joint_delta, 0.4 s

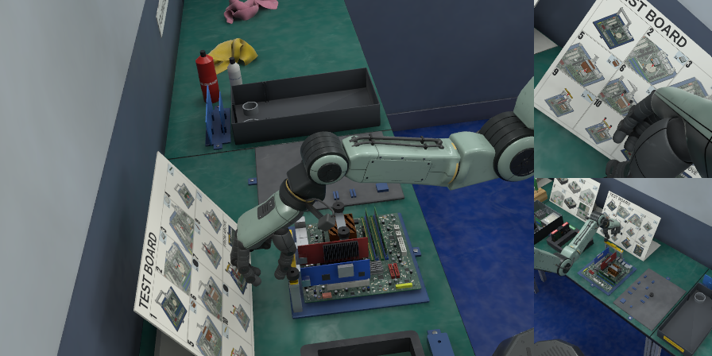R joints -20 30 77 -5 -70 8, 735 239 113, 0 0 -100, 98 21 0, 25, tips 23 37 148, 31 81 150, 8 81 149, -13 48 79. Torso joints 709. Base. Camera 491 1069 991, 20 -77 -61, -98 -16 -12

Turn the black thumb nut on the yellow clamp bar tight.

R501456569502476495504t494495501i500501500m500500500r500500500 B500500499
